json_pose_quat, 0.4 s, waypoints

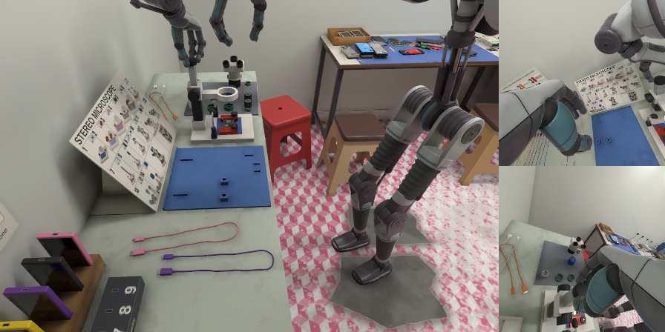R 747 -322 1095, 0 0 -100, -71 -70 0, 27, tips 21 33 153, 34 80 154, 9 81 155. L 660 -28 1247, 0 0 -100, -100 -1 0, 47, tips 21 -24 153, 34 -92 155, 9 -92 154. Base. Camera 881 694 1478, -24 -72 -65, -95 32 -1
{"right": {"position": [0.747, -0.322, 1.095], "rotation": [0.001, -0.923, 0.385, 0.001], "gripper": 0.027, "thumb": [0.021, 0.033, 0.153], "index": [0.034, 0.080, 0.154], "middle": [0.009, 0.081, 0.155]}, "left": {"position": [0.660, -0.028, 1.247], "rotation": [0.001, -0.710, 0.704, -0.002], "gripper": 0.047, "thumb": [0.021, -0.024, 0.153], "index": [0.034, -0.092, 0.155], "middle": [0.009, -0.092, 0.154]}, "base": [0.000, 0.000, 0.000]}

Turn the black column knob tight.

{"right": {"position": [0.747, -0.322, 1.096], "rotation": [0.001, -0.928, 0.372, 0.000], "gripper": 0.030, "thumb": [0.021, 0.031, 0.154], "index": [0.034, 0.081, 0.154], "middle": [0.009, 0.083, 0.155]}, "left": {"index": [0.034, -0.093, 0.155]}}
